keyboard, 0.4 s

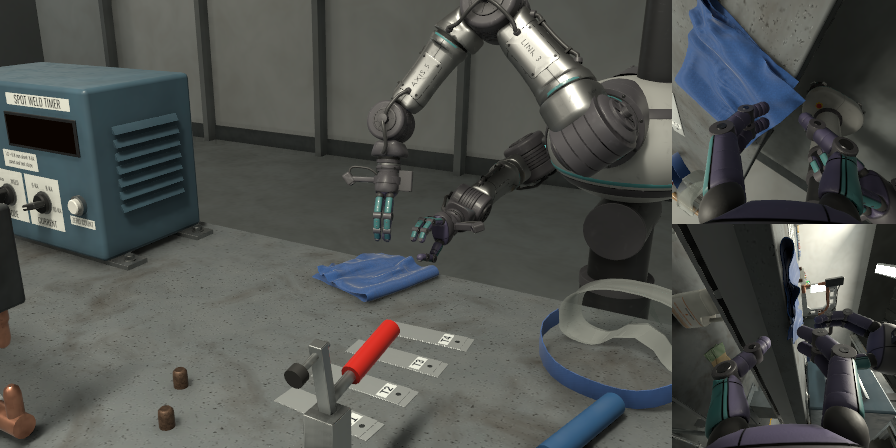R 128 407 1049, -60 14 -79, -15 -99 -6, 22, tips 0 -17 96, 8 16 97, -8 16 97. L 68 374 1018, -8 94 -33, 20 34 92, 24, tips 0 18 96, 8 -17 97, -8 -17 97. Camera 1272, -1 33 94, 100 2 0

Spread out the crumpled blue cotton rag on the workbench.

R> x1 L> a2 f8 w2
